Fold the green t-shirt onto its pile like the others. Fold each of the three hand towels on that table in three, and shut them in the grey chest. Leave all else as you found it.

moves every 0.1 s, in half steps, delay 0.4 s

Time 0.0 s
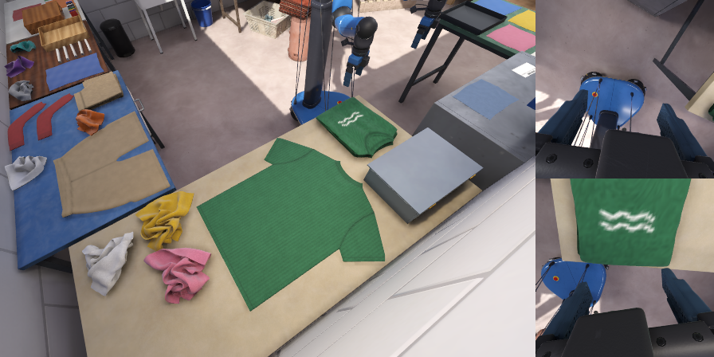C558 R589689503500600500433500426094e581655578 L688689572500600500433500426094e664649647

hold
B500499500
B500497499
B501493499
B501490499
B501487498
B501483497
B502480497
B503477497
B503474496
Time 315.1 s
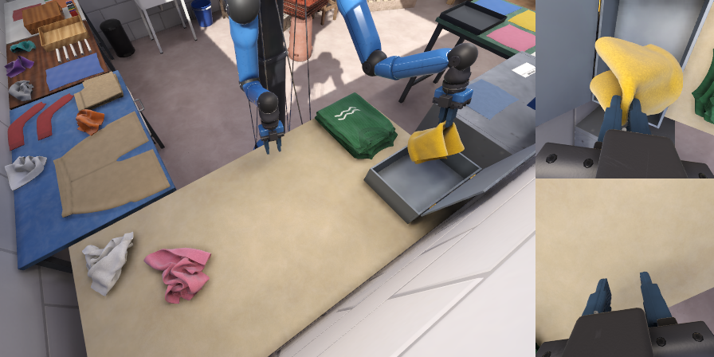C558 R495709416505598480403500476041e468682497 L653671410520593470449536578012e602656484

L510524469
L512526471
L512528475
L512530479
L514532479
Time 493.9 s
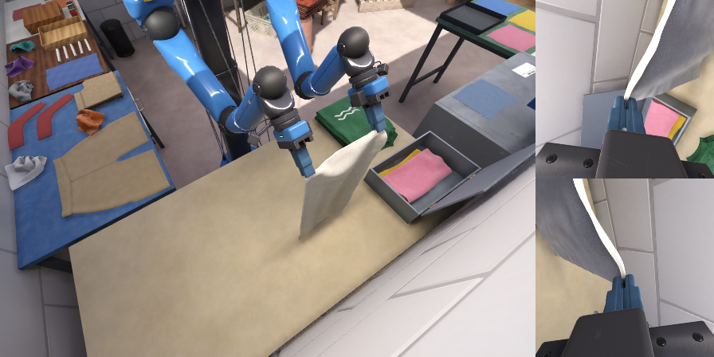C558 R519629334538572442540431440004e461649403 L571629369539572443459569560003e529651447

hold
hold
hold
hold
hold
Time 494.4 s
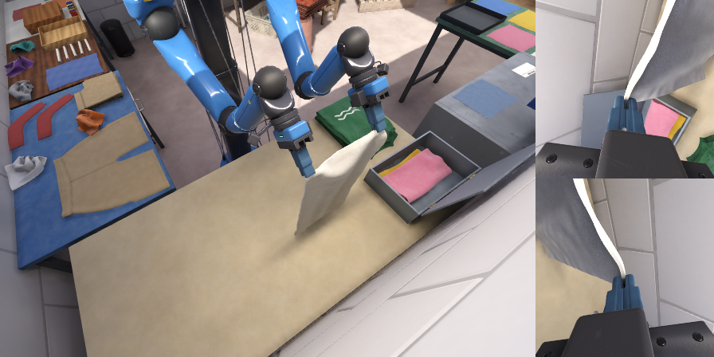C558 R519629334538572442540431440004e461649403 L571629369539572443459569560003e529651447

hold
hold
hold
R507502483504500502500 L511502489504502502500
R514508467510500505500 L524508474510502505500
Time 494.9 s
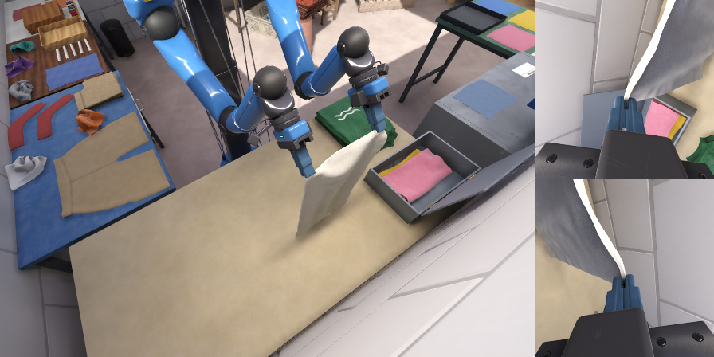C558 R519629334538572442540431440004e461649403 L571629369539572443459569560003e529651447

R517522463517500511500 L528522468517500511500
R516536469521500514500 L522536472519500515500
R501544492517500511500 L508544495515500511500
R487548519508500505500 L489550519508500505500
R475552540504500502500 L475552538504500502500
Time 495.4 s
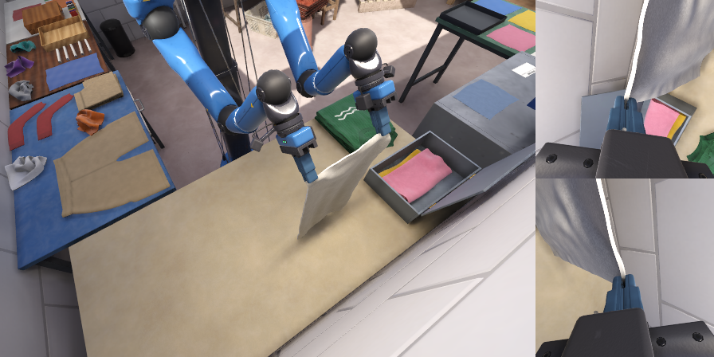C558 R522632329535578448543437435004e463644399 L575632364535578448457563565003e532645443

R468552549 L468550549
R468552549 L468552551502500502500
R469554544502500502500 L469554546
R471554542 L471554542
R471554542 L471556542
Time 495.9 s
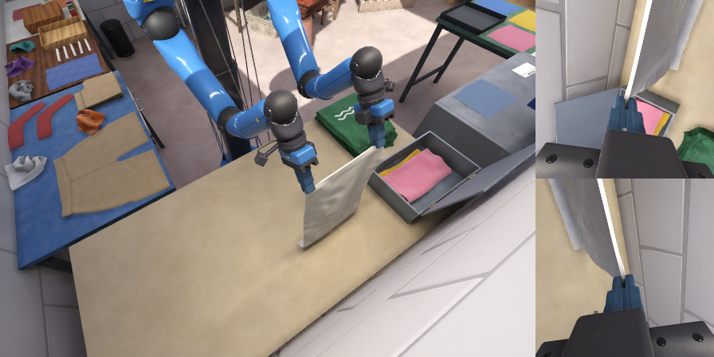C558 R519644332531584455547446430004e461647400 L573644368531584455454555570003e532649446

R469554544502500502500 L471554544502500502500
R469552546 L469552546
R470552548502500502500 L469550546502500502500
R469552546 L469552546
R469552544502502502500 L469552546504500502500
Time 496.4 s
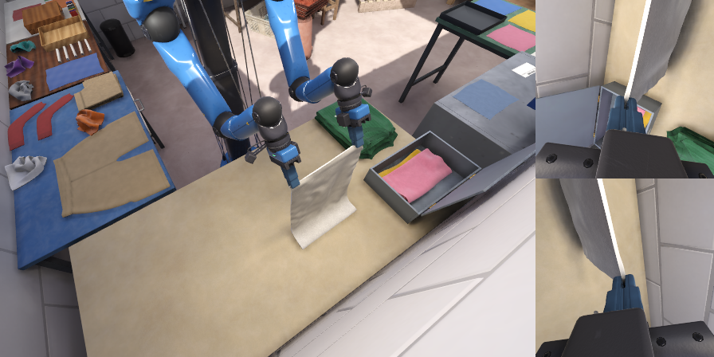C558 R510661345530585456547447429004e450664414 L564661381530585456453553570003e523666461

R469554544504502504500 L469554544506500504500
R469554546506500506500 L471554544506500504500
R469554546506498504500 L469554546506500504500
R469552546506500504500 L469554546506500504500
R469552546506500504500 L469552546506500504500
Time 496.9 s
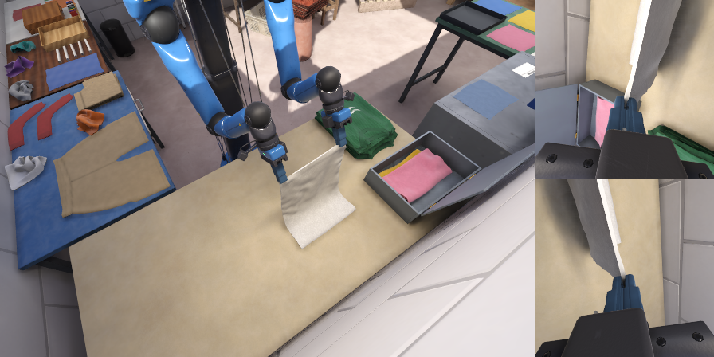C558 R502674357528586457547449428004e442673424 L556674393528586457452551571003e517674473

R469554546506500504500 L469552546506500504500
R469554546506500504500 L469552546504500504500
R469552546506500506500 L469554546504500504500
R467552547 L469554546506500504500
R467552547504500504500 L469552546506500504500
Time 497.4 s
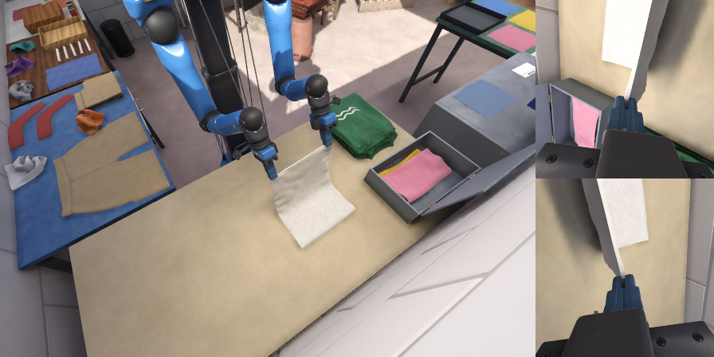C558 R493690371525589463549455426004e428681438 L547690407525589463451545574003e509681492

R469552546506500504500 L469552546504500504500
R469552544 L469552546504500504500
R469552546504500502500 L469552546504500504500
R469552546504500504500 L469552546504500504500
R469552546504500504500 L469552546
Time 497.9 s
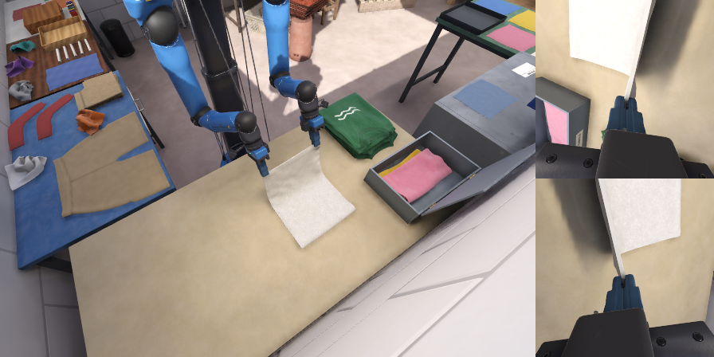C558 R485704383522592467551460424004e418683447 L540704418523591467449540576003e504684505

R467552547504500502500 L468552549504500502500
R467550547504500502500 L468552549504500502500
R469552546 L469552546502500502500
R469552546 L469552546
R469552546 L469550546
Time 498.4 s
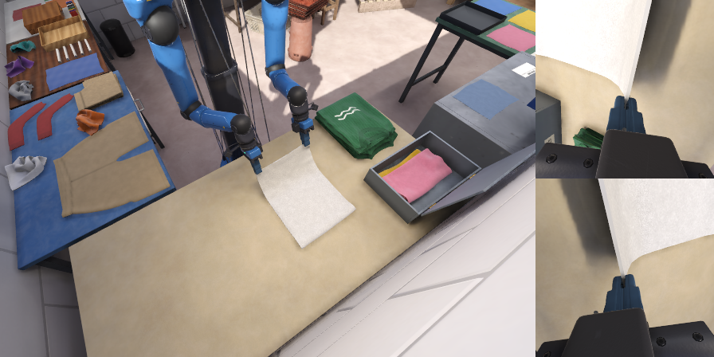C558 R477718395520593470552464422004e405683458 L531719431520593470448536577003e498683522

R469550546 L469550546
R469550546498500500500 L469550546
R469548544498500498500 L471548544498500498500
R475538536498500496500 L477538536496500498500
R482526525 L484526525496500498500
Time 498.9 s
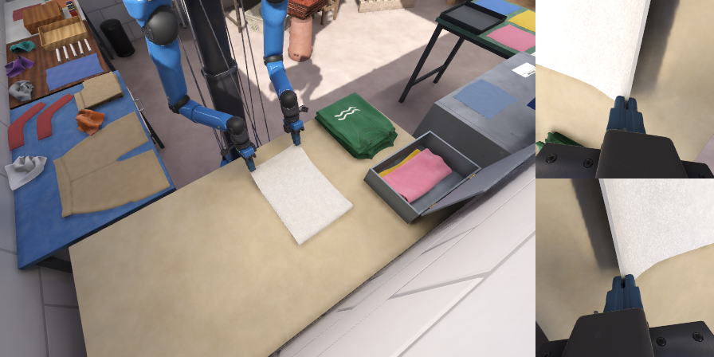C558 R468733408519594471552466422004e390681466 L523733444520594471448535578003e496680538

R491514513498500500500 L491514513
hold
R500500500
hold
L500498500
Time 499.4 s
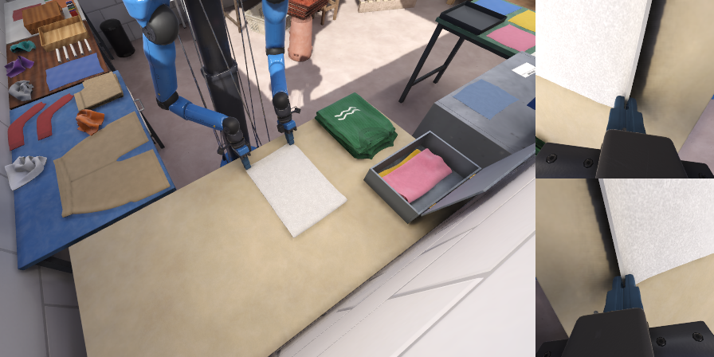C558 R462743418521593469551463423004e378676468 L516743454521593469449538577003e499675551

R500498500500500500510 L500498500500500500511
R498500502504500502500 L500500502504500504500
R498500502511500507520 L498500502511500507521
R498498504513500509500 L496498504513500507500
R496498506513500507500 L496498506513500507500
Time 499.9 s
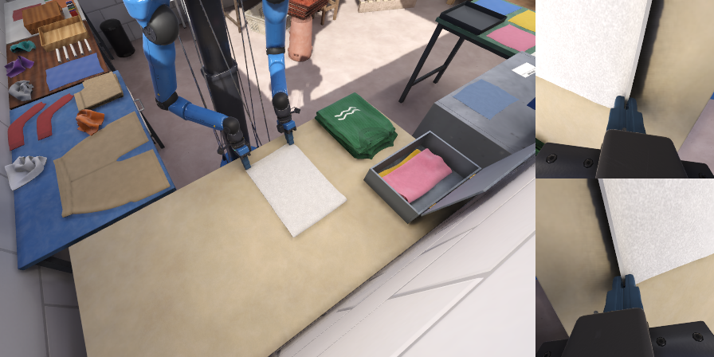C558 R462743418521593469551463423004e378676468 L516743454521593469449538577003e499675551

R496498506511500507500 L494498506511500507500
R495496508511500507500 L494496506511502507500
R493486513511500507500 L493488511511500507500
R491474513513500509506 L491476515513500509506
R493468509513500509500 L493468511513500509500
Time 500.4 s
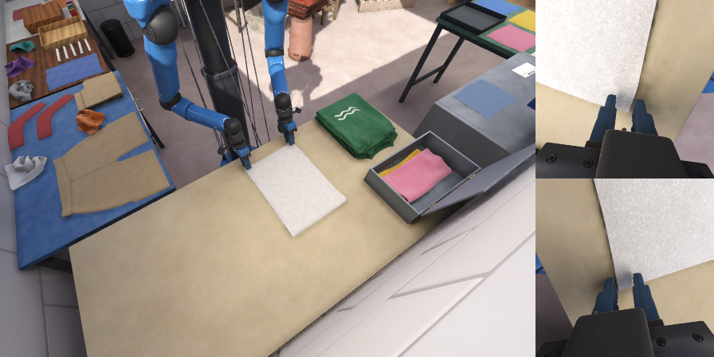C558 R461743419514597479553474419024e382678468 L515743455515597478446526580024e498676547

R498466504511500507500 L496466502511500507507
R512472495508500505500 L501470488508500505500
R525478486506500504505 L504478474506500504510
R538480475504500504500 L509480455506500504500
R548478468506500504503 L514478443506500504503
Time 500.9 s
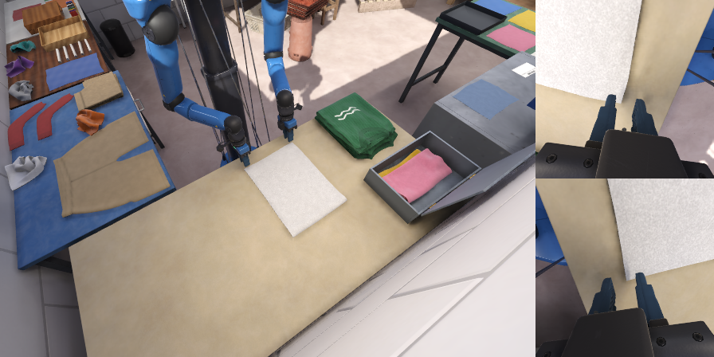C558 R459736422507599489555487417030e386679468 L513737458507599489445513583024e497678543

R549482462506500506500 L520480440506500504500
R547488456506500506500 L524488442506500504500
R543494453506500504500 L528496444506500504500
R536502449504500502500 L532502447504500504500
R534510447502500502500 L534508447502500502500
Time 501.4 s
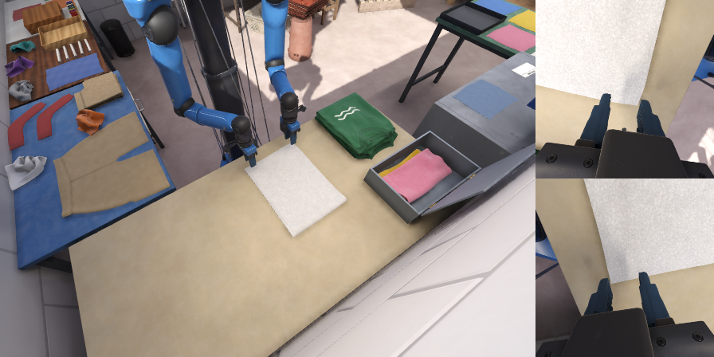C558 R470730415503600495555494417038e401683460 L516731445504600495445507583037e499682526

R534514449502500502503 L532514449502500502503
R529516458502500502500 L527516458502500502500
R520514470 L522514470
R509508485500500500500 L511506485500500500500
L502500496
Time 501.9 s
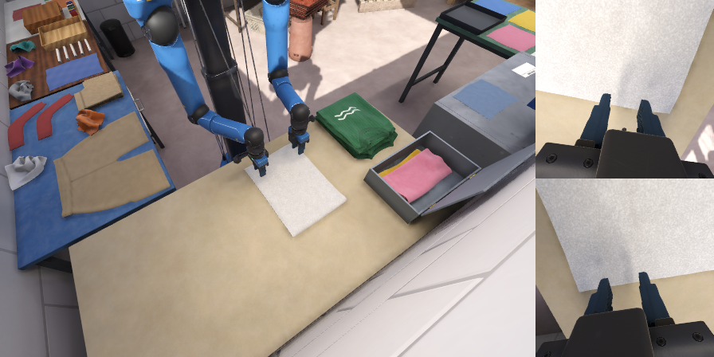C558 R480732401501600499555499417038e417683449 L525732431501600499445501583037e503684507

hold
R500498502
hold
hold
hold
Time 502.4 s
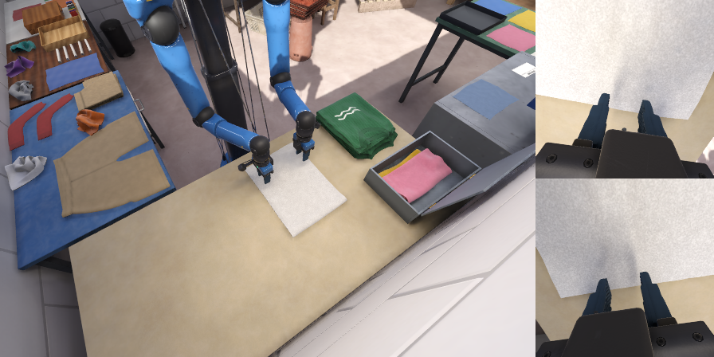C558 R483734397500600500555500417041e420683446 L528734426500600500445500583040e504683503

R500504498 L500504498
R502510496 L502510498
R504516494 L504516496
R504522494 L504520494
R504524494 L503524492
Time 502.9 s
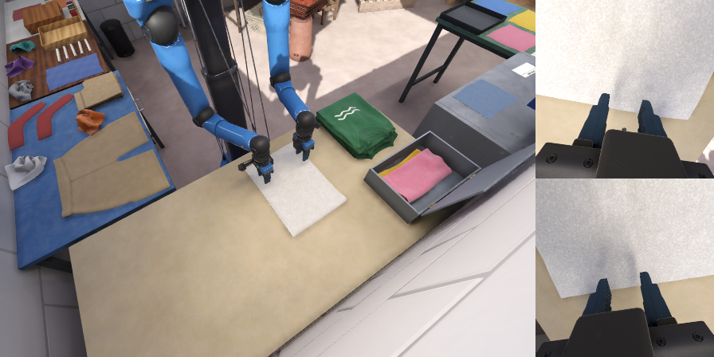C558 R483734397500600500555500417041e420683446 L528734426500600499445501583040e504683503

R504522494 L504524494
R502522496 L502522498
R500524498500498500500 L500522500502498500500
R500524500 L500524500
R500524500500500500500 L500524498500500500500
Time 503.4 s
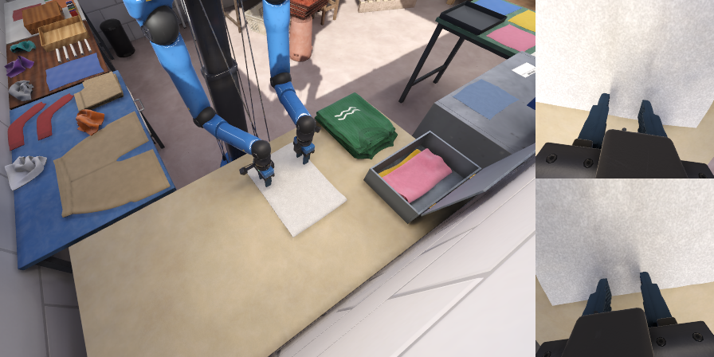C558 R484740395500600500555500417041e421683445 L529740425500600500445500583040e505683501

R500520500 L500518500
R500512500 L500512500
R500506500 L500506500
hold
hold
